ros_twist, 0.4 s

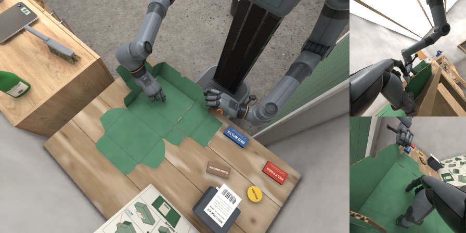R 525 -111 19, 0 1 -100, 13 99 1, 48, tips 17 2 124, 27 89 126, 6 44 75, -13 40 67. L 407 87 49, 30 -75 -59, -23 55 -80, 27, tips 17 -16 108, 27 -76 109, 6 -44 75, -13 -40 67. Base. Camera 733 213 754, -24 -24 -94, -67 75 -2

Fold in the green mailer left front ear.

right_twist: {linear: {x: 0.000, y: 0.001, z: 0.002}, angular: {x: 0.00, y: 0.00, z: 0.00}}
right_gripper: {position: 0.033}
right_thumb: {thumb_x: -0.002, thumb_y: 0.030, thumb_z: -0.001}
right_index: {index_x: -0.003, index_y: -0.039, index_z: -0.002}
right_middle: {middle_x: 0.000, middle_y: 0.000, middle_z: -0.008}
right_ring: {ring_x: 0.000, ring_y: 0.000, ring_z: -0.008}
left_twist: {linear: {x: 0.129, y: -0.023, z: 0.039}, angular: {x: 0.00, y: 0.00, z: 0.00}}
left_gripper: {position: 0.027}
left_thumb: {thumb_x: 0.000, thumb_y: 0.000, thumb_z: 0.000}
left_index: {index_x: 0.000, index_y: 0.000, index_z: 0.000}
left_middle: {middle_x: 0.000, middle_y: 0.000, middle_z: 0.000}
left_ring: {ring_x: 0.000, ring_y: 0.000, ring_z: 0.000}
cmd_vel: {linear: {x: 0.000, y: 0.000}, angular: {z: 0.000}}
